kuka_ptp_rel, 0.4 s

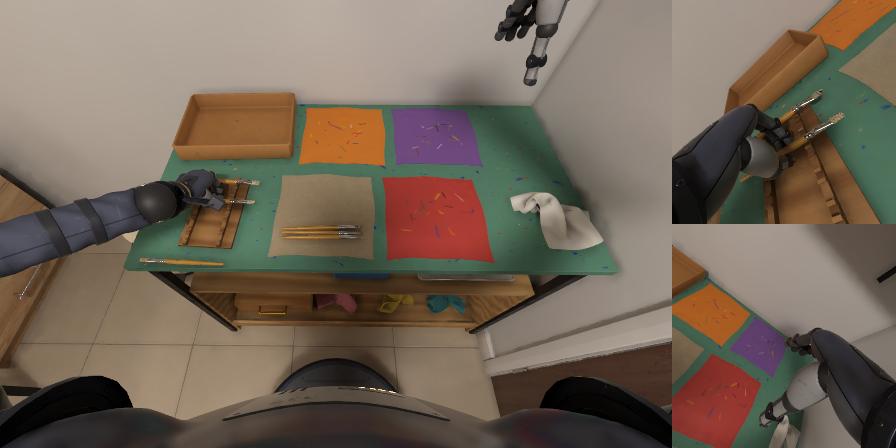R joints 80 49 -45 107 64 -103 42, 552 -261 1177, 0 0 -100, 100 0 0, 96, tips 15 -12 123, 21 106 124, 4 106 125, -13 107 122, -28 104 102. L joints 53 63 -84 102 18 -39 71, 561 303 807, 17 -1 -98, -98 6 -17, 7, tips 16 -35 124, 23 -57 125, 6 -57 125, -9 -40 59, -21 -39 54. Torso joints 706. Base. Head 0 58. Camera 119 0 1403, 53 0 -85, 0 -100 0

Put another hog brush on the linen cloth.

R: PTP_REL {A1 -0.04, A2 0.04, A3 0.02, A4 -0.05, A5 0.01, A6 0.06, A7 -0.06}
L: PTP_REL {A1 3.26, A2 1.21, A3 0.56, A4 4.91, A5 5.42, A6 -5.03, A7 -3.09}
L: GRIP(0.0)
L: SET_ring({ring_x -0.4, ring_y -0.4, ring_z -1.2})
L: SET_little({little_x -0.3, little_y -1.1, little_z -1.7})
